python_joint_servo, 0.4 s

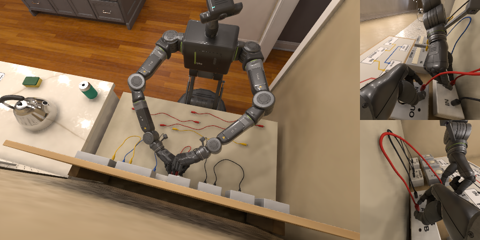R joints 91 24 -109 58 33 18 15, 740 -52 46, 77 25 -59, 3 91 42, 9, tips 13 30 124, 15 63 126, 7 45 64, -10 42 57, -22 41 52. L joints 100 19 -107 62 9 8 47, 740 -19 140, 76 -25 -60, -5 90 -43, 9, tips 13 -29 124, 15 -62 126, 7 -44 64, -10 -42 57, -22 -41 52. Torso joints 219. Base. Camera 840 58 1013, -39 -14 -91, -24 97 -4
right.servo_j([1.581, 0.425, -1.898, 1.017, 0.568, 0.306, 0.257])
right.gripper.move(0.009)
right.move_thumb(0.013, 0.030, 0.124)
right.move_index(0.015, 0.063, 0.126)
right.move_middle(0.007, 0.045, 0.064)
right.move_ring(-0.010, 0.042, 0.057)
right.move_little(-0.022, 0.041, 0.052)
left.servo_j([1.748, 0.326, -1.875, 1.081, 0.149, 0.133, 0.816])
left.gripper.move(0.009)
left.move_thumb(0.013, -0.029, 0.124)
left.move_index(0.015, -0.062, 0.126)
left.move_middle(0.007, -0.044, 0.064)
left.move_ring(-0.010, -0.042, 0.057)
left.move_little(-0.022, -0.041, 0.052)
torso.move(0.219)
base.move(0.000, 0.000, 0.000)

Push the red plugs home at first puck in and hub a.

right.move_thumb(0.015, 0.030, 0.124)
right.move_index(0.015, 0.064, 0.125)
right.move_middle(0.006, 0.043, 0.071)
right.move_ring(-0.010, 0.040, 0.063)
right.move_little(-0.021, 0.040, 0.058)
left.move_thumb(0.014, -0.029, 0.125)
left.move_index(0.015, -0.064, 0.126)
left.move_middle(0.007, -0.043, 0.071)
left.move_ring(-0.010, -0.040, 0.064)
left.move_little(-0.022, -0.040, 0.058)
